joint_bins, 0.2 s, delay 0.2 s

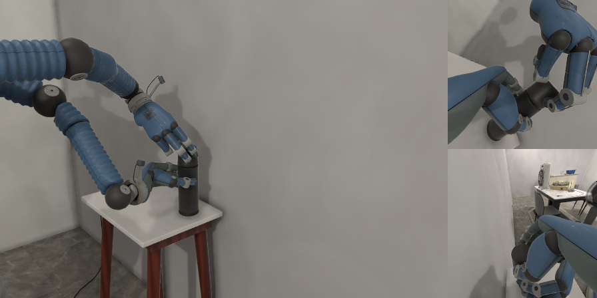R joints 91 -13 60 51 70 96 -4, 840 -10 929, 56 -8 -82, -14 -99 0, 64, tips 26 30 198, 42 119 199, 10 121 199, -19 69 91. L joints 67 -15 50 49 22 96 34, 838 -8 826, 98 -4 -22, -4 -100 -1, 66, tips 27 -26 198, 37 -117 199, 7 -119 200, -22 -117 194. Torso joints 314. Camera 286 -1390 1441, 43 84 -32, 89 -45 1

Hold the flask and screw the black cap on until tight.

125 122 127 115 128 130 126 82 128 128 128 128 128 128 128 128 128 128 128 128 126 125 129 121 130 128 124 86 128 128 128 128 128 128 128 128 128 128 128 128 128
